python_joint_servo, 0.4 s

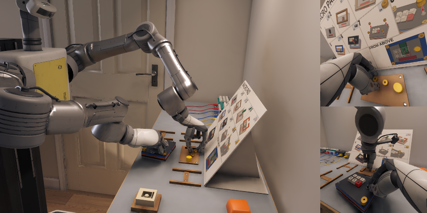R joints 74 64 -83 129 -160 45 -62, 552 -64 42, 17 57 -80, 96 7 26, 0, tips 18 45 132, 26 61 135, 8 61 133, -11 43 70. L joints 110 21 -119 73 -94 61 -73, 693 7 23, 0 0 -100, -87 -50 0, 18, tips 16 -33 134, 26 -67 136, 7 -68 135, -11 -44 71. Torso joints 648. Base. Camera 708 -917 481, -16 94 -30, 98 18 2
right.servo_j([1.295, 1.121, -1.440, 2.254, -2.801, 0.790, -1.084])
right.gripper.move(0.000)
right.move_thumb(0.018, 0.045, 0.132)
right.move_index(0.026, 0.061, 0.135)
right.move_middle(0.008, 0.061, 0.133)
right.move_ring(-0.011, 0.043, 0.070)
left.servo_j([1.928, 0.375, -2.083, 1.282, -1.638, 1.060, -1.270])
left.gripper.move(0.018)
left.move_thumb(0.016, -0.033, 0.134)
left.move_index(0.026, -0.067, 0.136)
left.move_middle(0.007, -0.068, 0.135)
left.move_ring(-0.011, -0.044, 0.071)
torso.move(0.648)
base.move(0.000, 0.000, 0.000)

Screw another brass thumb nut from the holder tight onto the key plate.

right.servo_j([1.287, 1.110, -1.456, 2.230, -2.789, 0.772, -1.086])
right.gripper.move(0.012)
right.move_thumb(0.016, 0.035, 0.136)
right.move_index(0.026, 0.062, 0.135)
right.move_middle(0.007, 0.063, 0.138)
right.move_ring(-0.011, 0.044, 0.071)
left.servo_j([1.926, 0.374, -2.082, 1.275, -1.635, 1.060, -1.277])
left.gripper.move(0.000)
left.move_thumb(0.017, -0.037, 0.134)
left.move_index(0.026, -0.058, 0.135)
left.move_middle(0.007, -0.059, 0.135)
left.move_ring(-0.011, -0.043, 0.071)
torso.move(0.647)
